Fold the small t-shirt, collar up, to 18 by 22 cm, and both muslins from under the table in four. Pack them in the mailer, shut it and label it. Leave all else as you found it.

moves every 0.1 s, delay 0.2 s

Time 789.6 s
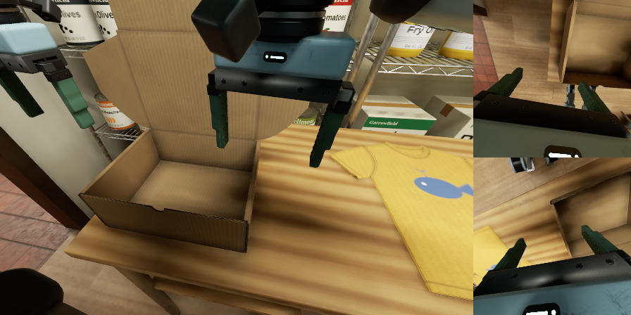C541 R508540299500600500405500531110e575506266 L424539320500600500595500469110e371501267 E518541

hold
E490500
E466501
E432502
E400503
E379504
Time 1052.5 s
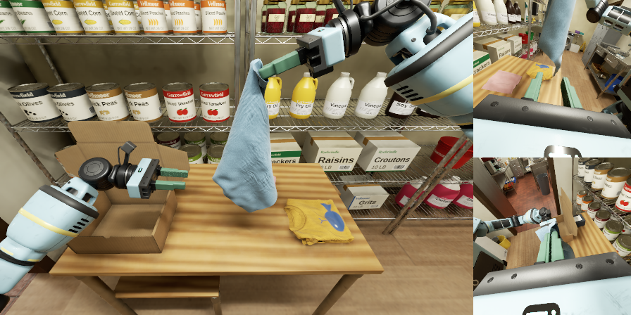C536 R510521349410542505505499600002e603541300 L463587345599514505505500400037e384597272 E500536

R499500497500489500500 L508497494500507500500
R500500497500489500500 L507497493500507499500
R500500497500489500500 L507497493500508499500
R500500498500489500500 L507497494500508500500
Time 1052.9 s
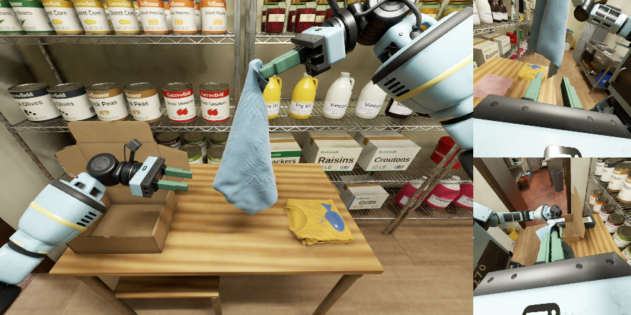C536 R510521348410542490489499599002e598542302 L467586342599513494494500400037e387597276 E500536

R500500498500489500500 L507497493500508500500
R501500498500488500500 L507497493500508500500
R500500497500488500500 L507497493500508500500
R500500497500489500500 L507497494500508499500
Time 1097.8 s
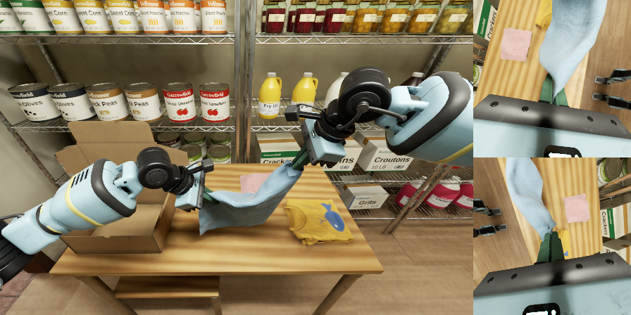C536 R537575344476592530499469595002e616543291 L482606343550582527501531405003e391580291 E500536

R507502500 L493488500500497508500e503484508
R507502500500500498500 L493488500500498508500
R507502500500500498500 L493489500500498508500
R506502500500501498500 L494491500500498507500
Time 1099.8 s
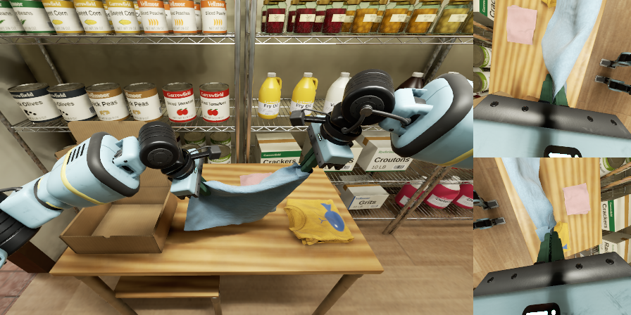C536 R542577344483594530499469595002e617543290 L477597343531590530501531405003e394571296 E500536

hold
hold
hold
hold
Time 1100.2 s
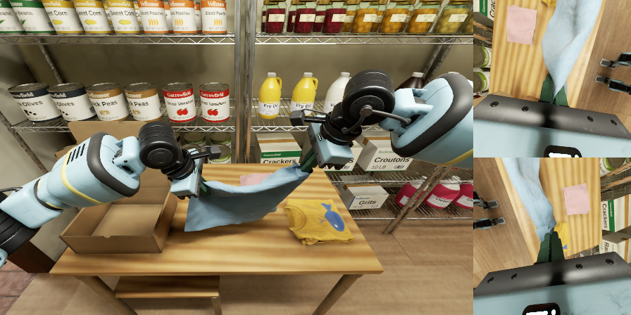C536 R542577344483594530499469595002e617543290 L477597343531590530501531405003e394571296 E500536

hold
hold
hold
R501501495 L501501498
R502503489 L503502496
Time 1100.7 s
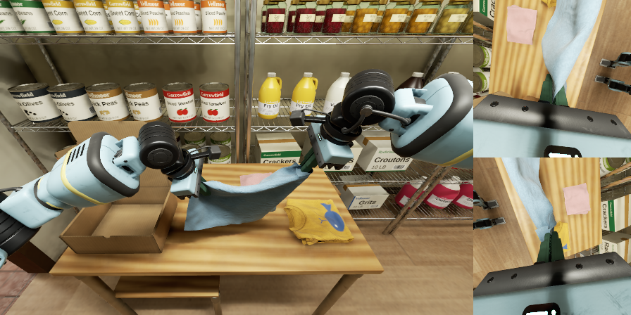C536 R542577344483594530499469595002e617543290 L477597343531590530501531405003e394571296 E500536

R503505483 L504504494
R503507479 L505506493
R504509478 L505509492
R504510479 L505510492
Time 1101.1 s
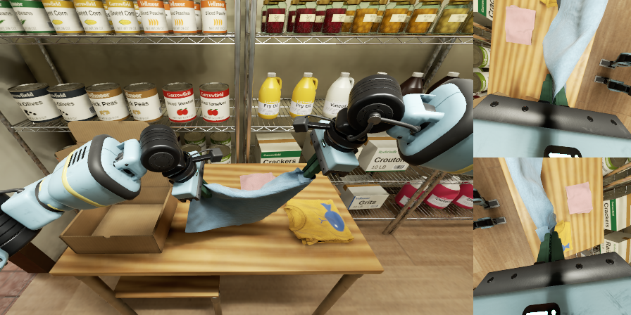C536 R543579337483594531499469595002e620544287 L479599341531590530501531405003e394572296 E500536

R503511481e510501490 L505511493
R503511483 L505511494
R503512485 L504513494
R503513487 L503513495
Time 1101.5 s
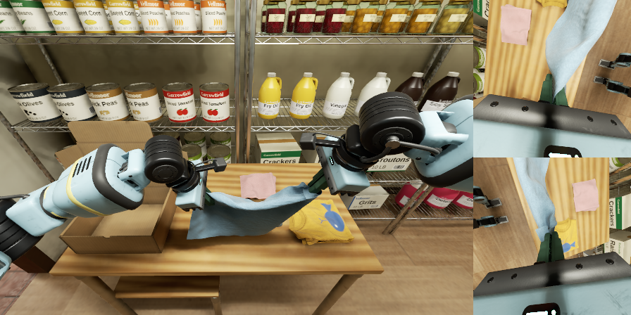C536 R545583329483594531499469595002e624545283 L481603338531590530501531405003e395575296 E500536

R503514490 L503514495
R503515491 L504514495
R504517492501500500500 L504517495501500500500
R504519494502500500500 L503520496502500500500
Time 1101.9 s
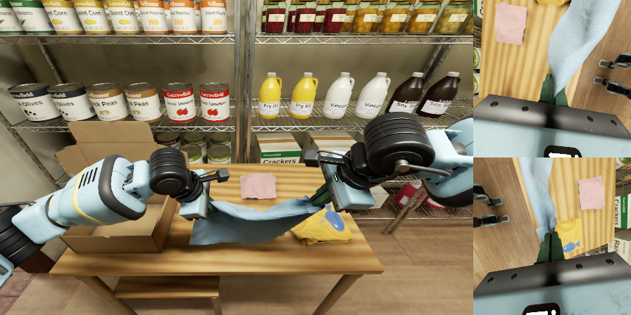C536 R546589324482594530499469595002e627548280 L482609336531590530501531405003e395578295 E500536

R503519496502500500500 L502521497502500500500
R502518498502500500500 L502519499502500500500
R501515503503500500500 L501516504503500500500
R500512508504500500500 L500513509504500501500
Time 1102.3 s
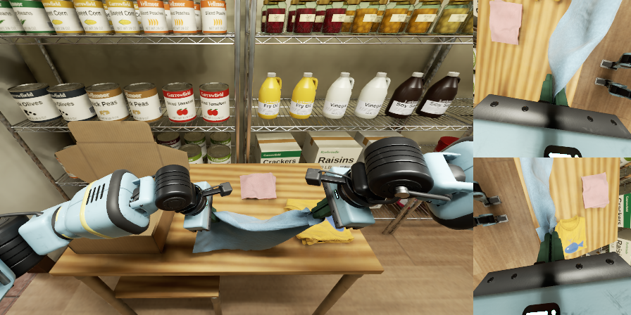C536 R547597322482593533499466594002e629552277 L483618335531590532501534406003e395582293 E500536

R500509516505500500500 L500510515505500501500
R500509521505500500500 L500509520505499501500
R500509524505500500500 L500509522504499500500
R500508524505500500500 L500509521504500500500
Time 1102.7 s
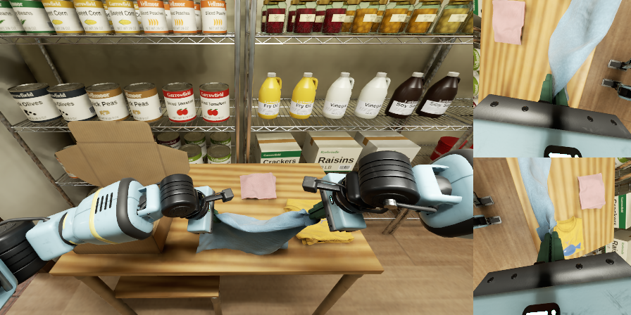C536 R547602328482590539499460592002e628555278 L483623341529588538501540408003e396585292 E500536

R500509521504500500500e496502505 L500509519504500501500
R500510519504500500500 L500509516504500501500
R500510518504500500500 L500509515504500501500
R500512517503501500500 L500510514504499500500
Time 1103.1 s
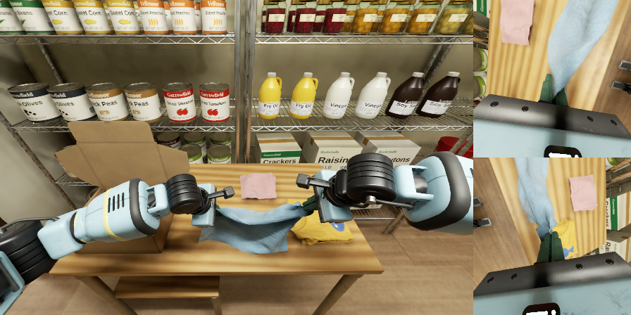C536 R547606337482588544499455589002e627556280 L483626349528586543501545411003e398586293 E500536

R500512517504501500500 L500511514504499500500
R500512516504500499500 L500511514503500500500
R500512516504500499500 L500511513503500501500
R500513516503500500500 L500511513504500501500
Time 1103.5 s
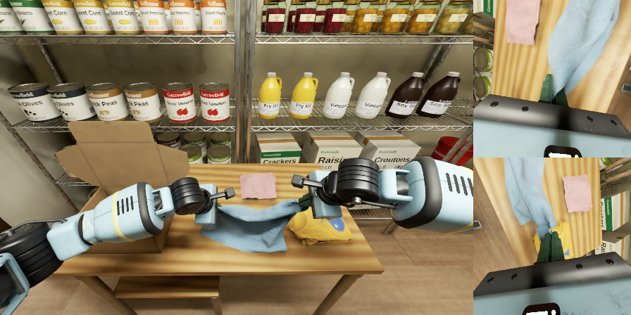C536 R547611345483586549499450587002e625559282 L483631355528583548501549413003e400588293 E500536

R500514515503500500500 L500511512504500500500
R500513515504501499500 L500511512504499500500e504502501
R500514515504501499500 L500511511503499500500
R500514515504500500500 L500511511503500501500
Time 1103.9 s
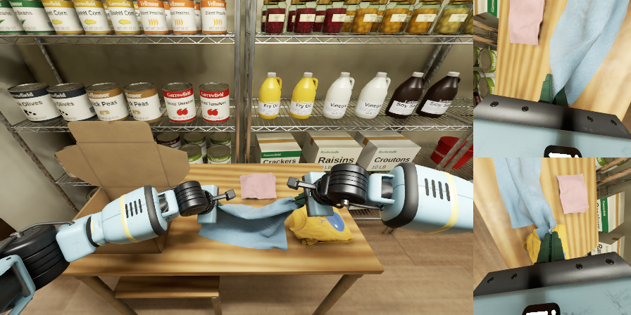C536 R547617351484583553499446584002e622563284 L483636360527581552501554416003e402589293 E500536

R500515515503500500500 L500512511504500501500
R500516514503500500500 L500512510504500500500
R500516514504501499500 L500512509503500500500
R500516513504501499500 L500512509503499501500
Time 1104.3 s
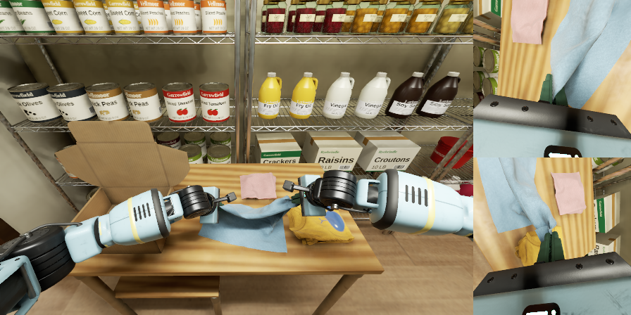C536 R547623358484581557499442582002e620567286 L483641365526578556501558419003e404591293 E500536

R499513510503500500500 L500510507503499500500
R500510507502500500500 L500507504502500500500
R500504504 L500503502
hold
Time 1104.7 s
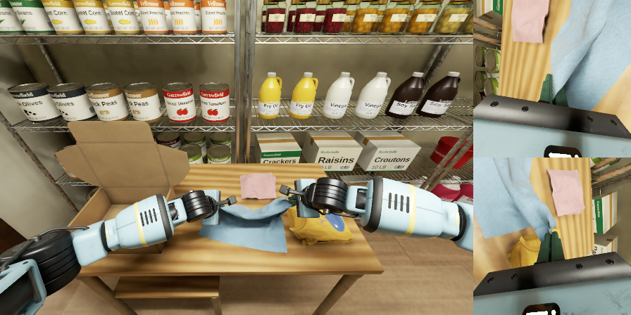C536 R547629362485578561499439579002e617570287 L483645368525576559501561421003e406594292 E500536

R500500500
L500500500
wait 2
R499504502 L500501501
R498508504499500500500e495500505 L500503502
R496513507498500500500 L500506503498499501500
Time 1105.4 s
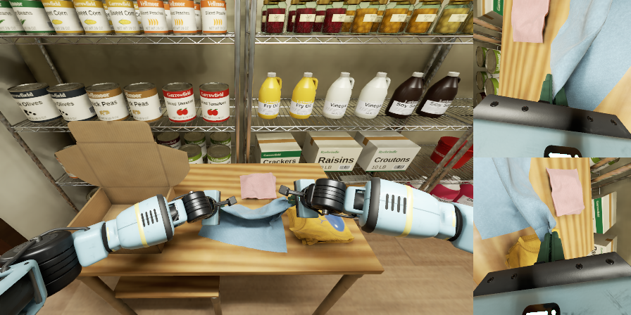C536 R547629363486578561499438579002e617571287 L483646368525576559501561421003e407594292 E500536

R495516509498501499500 L500507503
R495519510498501499500 L500507504498499501500
R495519510498500499500 L499508504497499501500
R495517510498500500500 L500507504
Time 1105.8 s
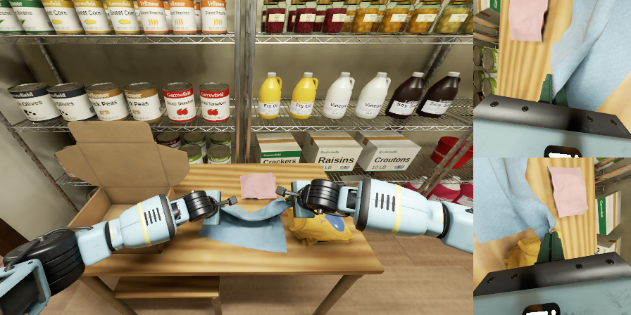C536 R545635366487580559499441581002e612573290 L483648369524578558501560420003e409594293 E500536

R495517509498501500500 L500507504498500501500
R495518509498501499500 L500507504498500501500
R495519510498500499500 L500506504498499501500
R496518510498500499500 L500507504497499501500
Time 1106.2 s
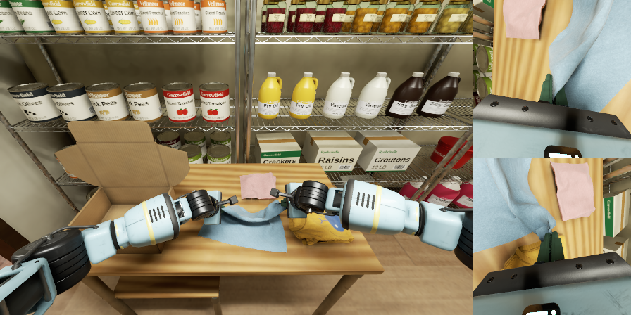C536 R543643370487582556499443582002e607576293 L483651371522580555501557418003e411594294 E500536

R496517509498500500500 L500507504497499501500
R496514507498501500500 L500506503
R497511506498501499518 L500504502499500501517
R497507506 L500502504
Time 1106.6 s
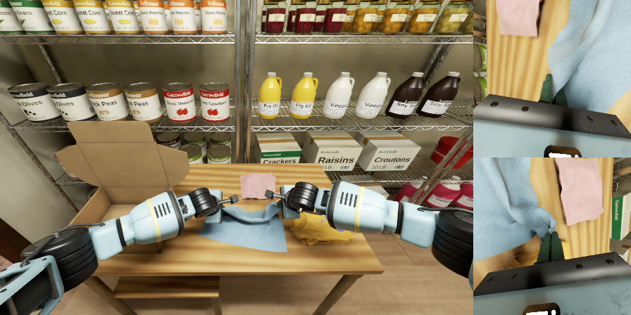C536 R541651374488584553499446584002e600579296 L483654373521583553501553415003e414594295 E500536

R497504507500500500532 L500501506500500500530
R499500506 L500499505499500500500
R500494505498500500507 L499494503498500500507
R500484501495500499500 L497484499496499501500
